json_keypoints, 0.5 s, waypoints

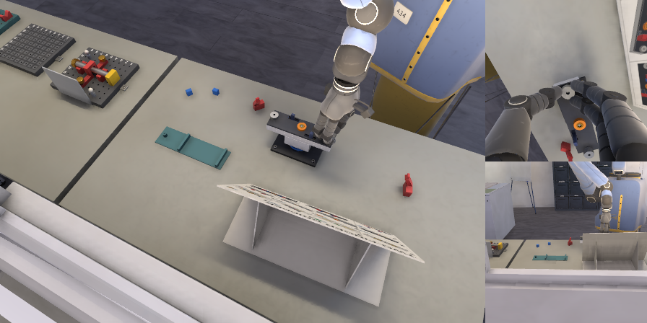R 572 73 970, 1 1 -100, 100 4 1, 13, tips 0 -18 177, 15 17 178, -15 17 178. Base. Camera 1089 376 1746, -29 -44 -85, -77 63 -6
{"arm": {"points": [571.1, 71.7, 1089.9, 555.9, 71.9, 969.7, 588.6, 73.2, 970.1], "thumb": [0.0, -18.3, 176.6], "index": [15.2, 16.9, 178.0], "middle": [-15.2, 16.9, 177.9]}, "base": [0.0, 0.0, 0.000]}

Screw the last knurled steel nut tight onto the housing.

{"arm": {"points": [571.4, 73.5, 1089.9, 566.6, 81.6, 969.8, 580.4, 66.7, 970.0], "thumb": [0.0, -5.8, 171.8], "index": [15.2, 7.2, 174.4], "middle": [-15.2, 8.2, 175.0]}, "base": [0.7, 0.0, 0.000]}
